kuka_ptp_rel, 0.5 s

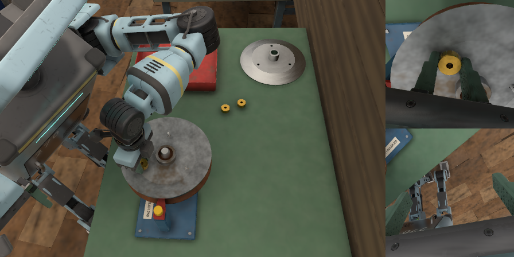R joints 20 136 45 115 -38 91 -131, 354 -247 355, 0 0 -100, 0 -100 0, 110. L joints 134 20 -90 118 -77 88 -72, 373 28 151, 0 0 -100, -18 98 0, 29. Torso joints 355. Base. Camera 712 -210 882, -31 45 -84, 87 49 -6

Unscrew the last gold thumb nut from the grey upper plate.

R: PTP_REL {A1 -0.04, A2 0.01, A3 -0.01, A4 0.11, A5 -0.02, A6 -0.10, A7 0.06}
L: PTP_REL {A1 4.53, A2 0.02, A3 -4.51, A4 0.28, A5 2.38, A6 -4.56, A7 59.18}
L: GRIP(0.0)
